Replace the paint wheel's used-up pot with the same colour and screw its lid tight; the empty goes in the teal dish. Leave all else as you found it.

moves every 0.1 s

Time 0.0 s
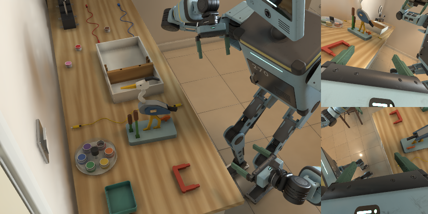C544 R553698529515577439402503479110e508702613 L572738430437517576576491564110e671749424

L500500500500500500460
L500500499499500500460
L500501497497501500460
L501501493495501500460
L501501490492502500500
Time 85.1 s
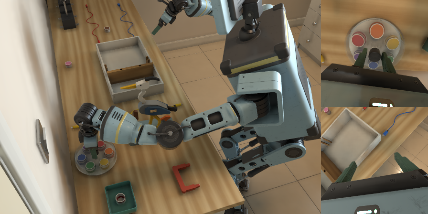C544 R489730640445582517530500595110e583716660 L429760449500600500527500404042e504714434

L500501500500445500500
L500501500500445500500
L500500500501445500500
L500500500501445500500
L500500500501445499500e500501502
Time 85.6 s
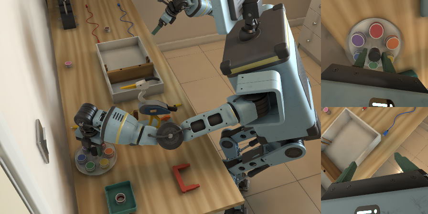C544 R489730640445582517530500595110e583716660 L429760449499600500593501464042e504717435

L500500500500445499500
L500499500500445500500
L500500501500446500500
L500500500501446500500
L500501500501452500500
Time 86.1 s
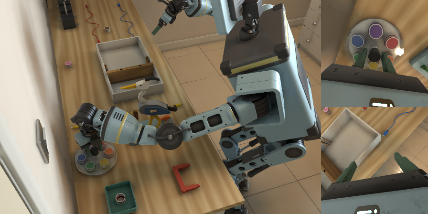C544 R489730640445582518530500595110e583716660 L429760449500600501572500569042e504719437

L500501499500472500500
hold
hold
L500500501500500500460
L500499501500500500460
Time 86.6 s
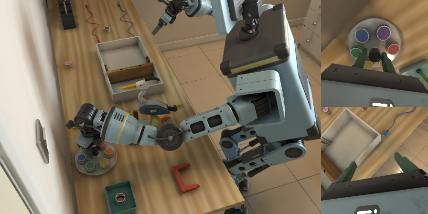C544 R489730640445582517530500595110e583716660 L429760449500600500552500585038e504720438

L500499500500500500462
hold
L500499500500507500500
L500499500500528500500e500494496
L500500500499547500500
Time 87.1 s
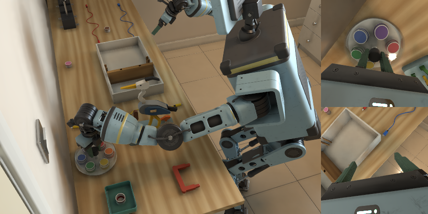C544 R489730640445582517530500595110e583716660 L429760449500600501560500580031e504719437

L500500500499554500500
L500500500499554501500
L500500500499554501500
L500499500499555501500
L500499500500555501500
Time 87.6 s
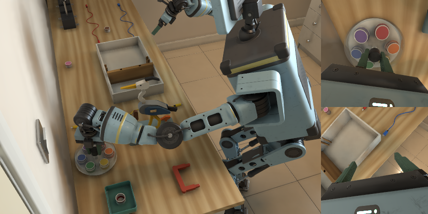C544 R489730640445582517530500595110e583716660 L429760449500600500598500481031e504717436

L500500500500555501500
L500500500500555501500e501495494
L500500500500555501500
L500500500500555501500
L500500500500554501500
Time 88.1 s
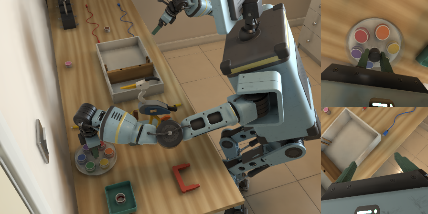C544 R489730640445582517530500595110e583716660 L429761449500600500533500406031e504715434

L500500500500554501500
L500500500500555501500
L500500500500555501500
L500500500500555501500
L500500500499555501500
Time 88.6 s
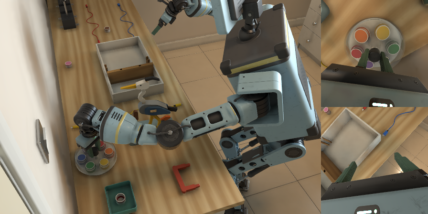C544 R489730640445582517530500595110e583716660 L429761449500600501436500423031e504714433

L500500500499554501500e500494496
L500500500499554501500
L500500499499555501500
L500500500499555501500
L500500500499555501500
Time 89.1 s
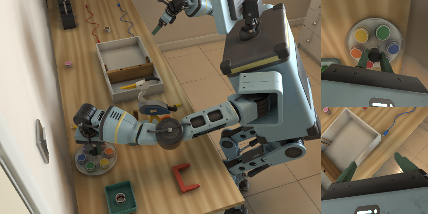C544 R489730640445582517530500595110e583716660 L429761449501600501401500516031e504711433

L500500500499555501500
L500500500500554501500
L500500500500555501500
L500500500500555501500
L500500500500554501500
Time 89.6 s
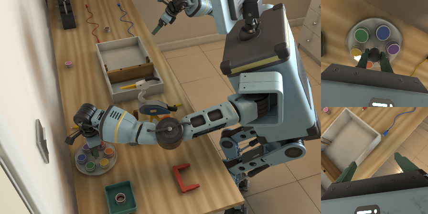C544 R489730640445582517530500595110e583716660 L429761449500600500463500593031e504711432

L500500500500548501500e501496495
L500500500500527501500
hold
L500500500500501500500
hold
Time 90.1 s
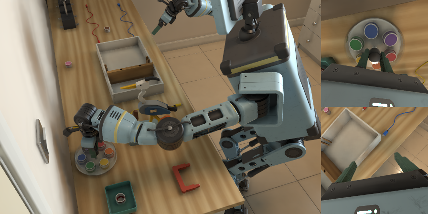C544 R489730640445582517530500595110e583716660 L429761449500600500507500600031e504710431

hold
L500500500500500500511
hold
hold
hold
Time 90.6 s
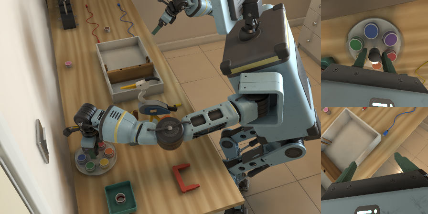C544 R489730640445582517530500595110e583716660 L429761449500600500507500600042e504710431

L500500500500493500500
L500500500501474500500
L500500500501456500500
L500500500500448500500
L500500500500447500500
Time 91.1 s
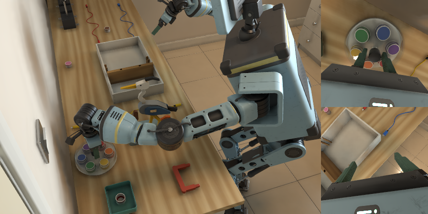C544 R489730640445582517530500595110e583716660 L429761449499600500444500583042e504711431

L500500500501447500500
L500500500500447499500
L500500500500447499500e499499502
L500500500500447500500
L500499499501447500500
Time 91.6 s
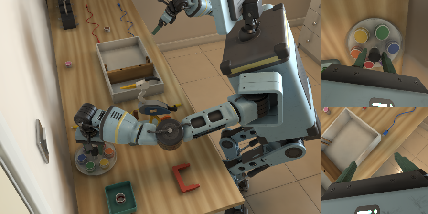C544 R489730640445582517530500595110e583716660 L429761449500600500400500499042e504712432

L500500500501447500500
L500500500500447500500
L500500501500447499500
L500501500501448499500
L500501500500454500500e500500500
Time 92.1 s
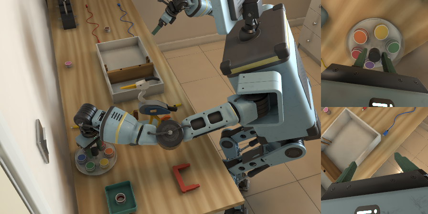C544 R489730640445582517530500595110e583716660 L429761449500600500446500416042e504714433

L500500500500473500500
hold
hold
L500500500500500500460
L500500500500500500460
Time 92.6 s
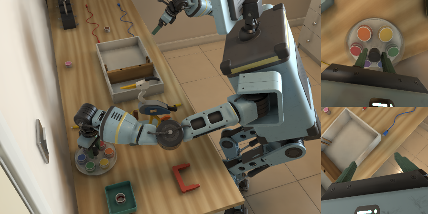C544 R489730640445582517530500595110e583716660 L429761449500600500459500409033e504713433

L500500500500500500460
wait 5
L500501500
L500504500
L500507500500505500500
L500509500500521500500
L500510500500535500500
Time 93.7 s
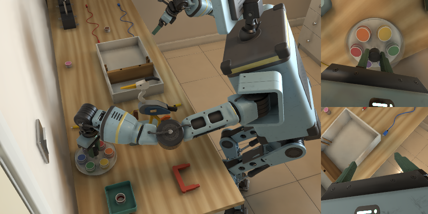C544 R489730640445582517530500595110e583716660 L429761449499600500453500412031e504713433

L500510500499540500500
L500510500499540500500
L500510500499541500500
L500511500499541501500
L500511500499541501500
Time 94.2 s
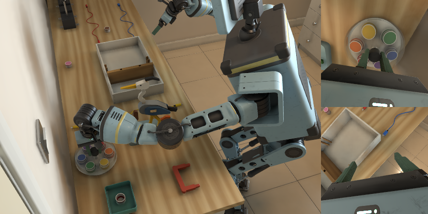C544 R489730640445582517530500595110e583716660 L429761449500600501404500474031e504713433

L500510500499541501500
L500511500499540500500
L500511500499538500500
L500511500499536500500
L500510500499534500500
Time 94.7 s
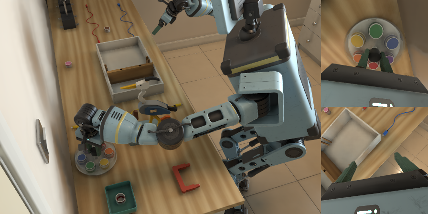C544 R489730640445582517530500595110e583716660 L429761449499600500409499542031e504712432

L500510500500531500500
L500510500500522499500
hold
hold
hold
